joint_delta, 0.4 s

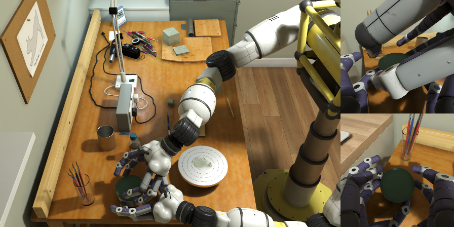R joints 71 -10 -74 56 23 -63 148, 995 219 94, 75 16 -64, 21 -98 0, 92, tips 29 -59 234, 29 59 234, -29 72 235, -29 -72 235. L joints 27 22 -19 82 -98 32 -142, 979 223 62, 76 -64 -13, -64 -77 0, 202, tips 29 132 223, 29 -125 224, -29 -63 235, -29 63 235. Torso joints 591. Camera 944 1108 1387, -11 -70 -71, -99 16 -1

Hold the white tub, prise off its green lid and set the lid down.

R504500505502503496497501t500500500i500501500m500438487r500561487 L498498500492506500489500t500500500i500500500m500548488r500450488
